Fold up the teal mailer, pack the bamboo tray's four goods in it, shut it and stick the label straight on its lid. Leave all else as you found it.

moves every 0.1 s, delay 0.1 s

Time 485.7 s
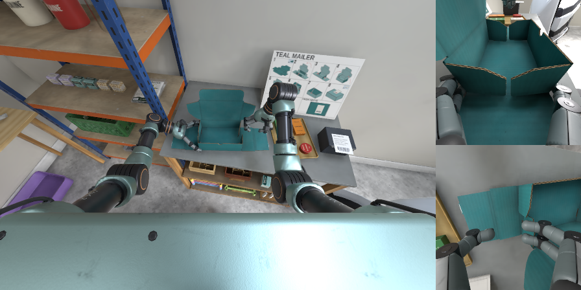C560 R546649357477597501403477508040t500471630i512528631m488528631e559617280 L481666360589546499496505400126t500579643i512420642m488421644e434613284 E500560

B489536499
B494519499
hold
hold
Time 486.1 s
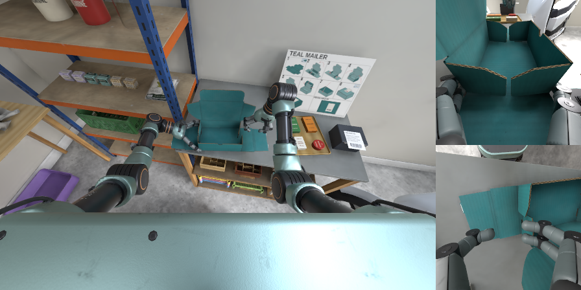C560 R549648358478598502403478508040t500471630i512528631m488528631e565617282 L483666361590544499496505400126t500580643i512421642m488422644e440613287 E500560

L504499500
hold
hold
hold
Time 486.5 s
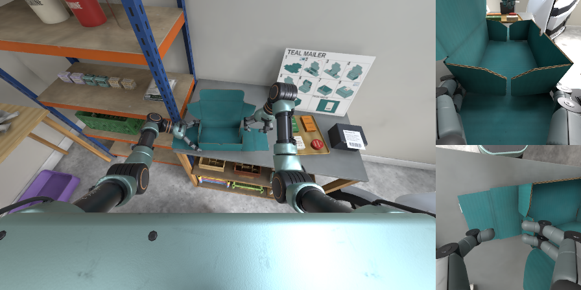C560 R547649358477597502403477508040t500471630i512528631m488528631e560617281 L481666360589545499496505400126t500580642i512421642m488422644e436613285 E500560

hold
hold
hold
R503500499 Lt500483506i500514506m500517506
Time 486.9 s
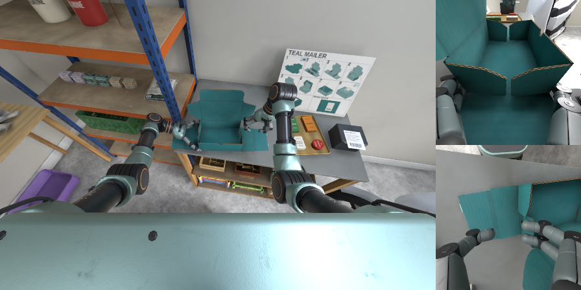C560 R547649358478597502403477508040t500471630i512528631m488528631e561617281 L482666360589545499496505400126t500580642i512421642m488422644e437613286 E500560

R517507499500499500500 L500501498
R532515500 L500504498
R537521501500499500500 L501505499
R533525500 L501506499
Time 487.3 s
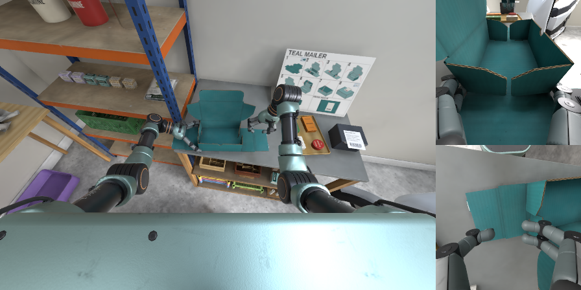C560 R554652358478597501403478507040t500471630i512528631m488528631e568618281 L482667360589545499496505400126t500580642i512421643m488422644e437613286 E500560

R524529499 Li500514505m500515505
R517528499
R508517500
Lt500486505i500512504m500511503
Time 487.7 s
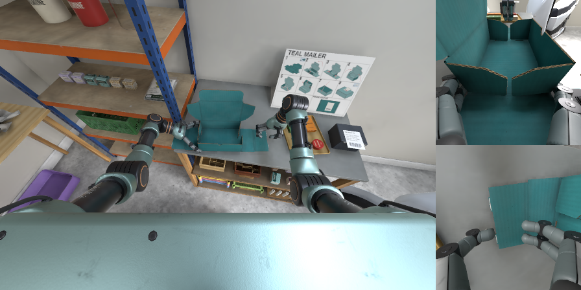C560 R565664359477597501403477506040t500471630i512528631m488528631e576618279 L482667361589545498496505400126t500581642i512422643m488423644e437612288 E500560

Lt500489505i500508503m500508503
Lt500491504i500504502m500505502
Lt500492503i500501500m500503501
L500504498t500493503i500500501
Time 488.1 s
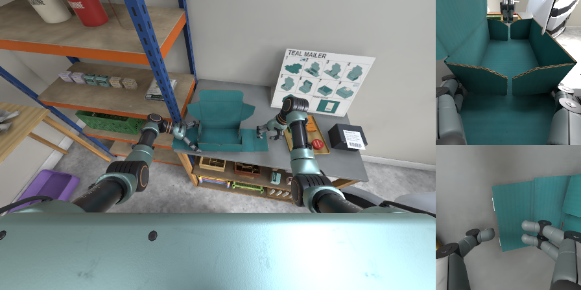C560 R566666359478597501403478506040t500471630i512528631m488528631e576618279 L482667361589545498496505400126t500583641i512422643m488423644e437612288 E500560

R500499500 Lt500486506i500505502m500508503
Lt500478508i500513505m500514505
Li500516506
R500499500 Lt500477508i500515506m500516506
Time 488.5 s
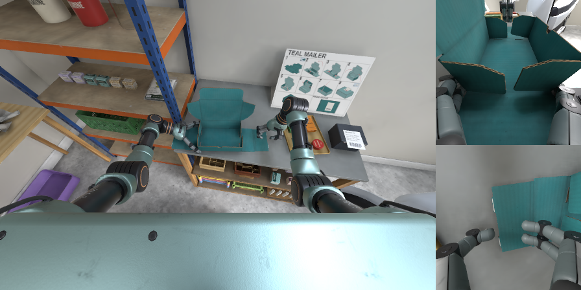C560 R566666359478597501403478506040t500471630i512528631m488528631e576618279 L482668360589545499496505400126t500582641i512419641m488421643e437612287 E500560

hold
hold
Li500514505
hold
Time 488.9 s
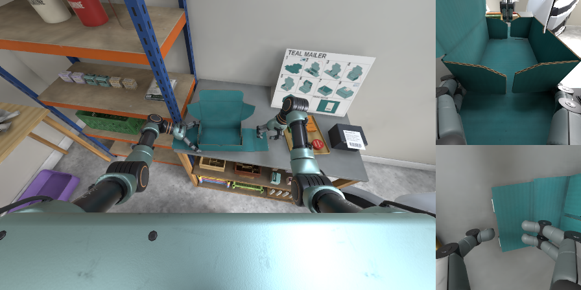C560 R566666359478597501403478506040t500471630i512528631m488528631e576618279 L482668361589545499496505400126t500581642i512421642m488422644e437612287 E500560

hold
R500508498
R498516497
R491513498
